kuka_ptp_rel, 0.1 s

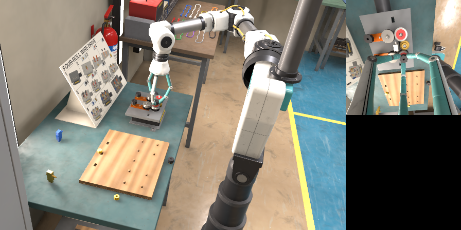R joints 93 73 -102 112 -93 81 71, 419 -313 121, 0 1 -100, -85 52 1, 19, tips 0 -15 200, 14 8 199, -14 8 200. Torso joints 433. Camera 86 879 918, 17 -80 -57, -95 -29 12

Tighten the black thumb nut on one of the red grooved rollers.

PTP_REL {A1 -0.22, A2 -0.14, A3 0.29, A4 -0.01, A5 -0.14, A6 0.21, A7 11.33}
GRIP(3.8)
SET_index({index_x 1.1, index_y 0.5, index_z 0.0})
SET_middle({middle_x -1.0, middle_y 1.0, middle_z 0.0})
